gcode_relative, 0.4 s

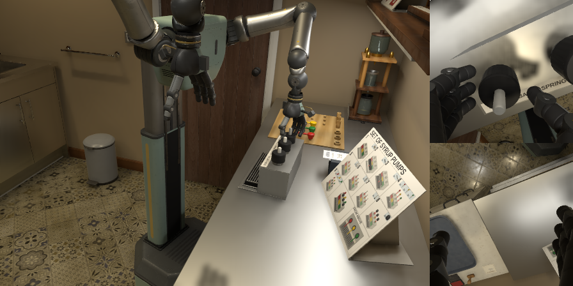R 450 -500 1320, 0 0 -100, 0 100 0, 126, tips 0 -75 145, 23 74 147, 0 74 147, -23 74 147. L 483 134 1023, 0 0 -100, -27 -96 0, 63, tips 0 41 145, 23 -39 146, 0 -40 147, -23 -40 147. Base. Camera 974 -1141 1626, -51 74 -44, 82 58 3

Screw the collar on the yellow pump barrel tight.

T1 G91 G1 X-0.4 Y-0.1 Z0.1
T2 G91 G1 X0.9 Y-2.8 Z45.2 A0.0 B-0.1 C7.9 S63.5
